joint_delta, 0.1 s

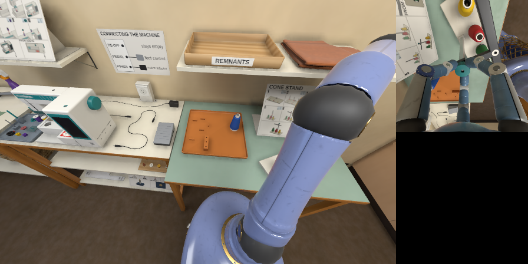R joints 5 22 -42 75 15 88 165, 444 -261 1081, 0 1 -100, -86 51 1, 21, tips 0 -17 146, 18 4 146, -14 14 146. Torso joints 449. Base. Camera 17 159 1469, 64 7 -77, 11 -99 0

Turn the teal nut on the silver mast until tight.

R499499499500500500505501t500498500i500500500m499500500 B500500500
